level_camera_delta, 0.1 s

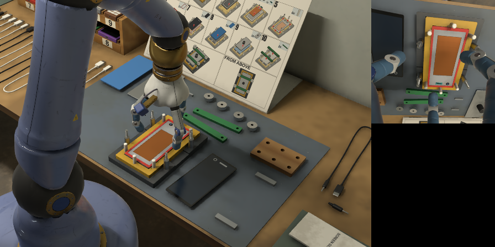R -28 765 876, -3 100 3, -46 -4 89, 91, tips 0 -54 146, 46 26 147, -46 27 147. Base. Camera 865, 1 65 76, 100 -2 0

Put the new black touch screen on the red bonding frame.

R528500456497552498501t500500500i500500500m500500500 B500500500
